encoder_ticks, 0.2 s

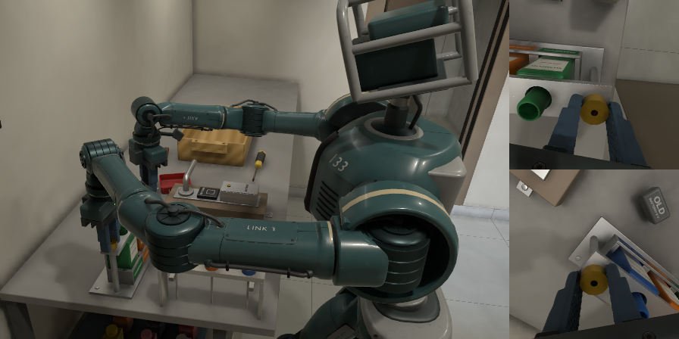R joints 74 32 -64 72 -108 101 162, 571 -228 150, 2 2 -100, -78 62 0, 26. L joints 87 5 -86 54 -95 91 -139, 573 22 150, 1 1 -100, 13 99 1, 26. Torso joints 394. Base. Camera 208 733 748, 8 -88 -47, -99 -12 6
2890,2418,1324,2862,815,3194,3896,26,3036,2100,1071,2661,963,3087,471,26,394,0,0,2048

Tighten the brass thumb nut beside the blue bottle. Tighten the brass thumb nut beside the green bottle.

2891,2416,1323,2858,816,3197,3894,41,3035,2100,1070,2660,962,3086,471,41,394,0,0,2048
